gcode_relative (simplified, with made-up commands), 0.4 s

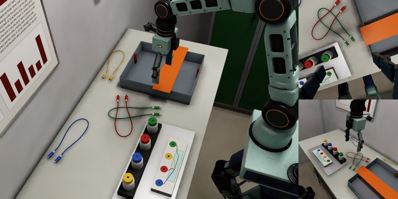R 474 -108 265, 1 4 -100, -10 -99 -4, 114. Base. Camera 223 763 1105, 22 -63 -74, -94 -33 0

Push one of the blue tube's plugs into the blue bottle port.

G91 G1 X46.8 Y55.1 Z-10.0 A9.3 B1.2 C-22.3 S44.8
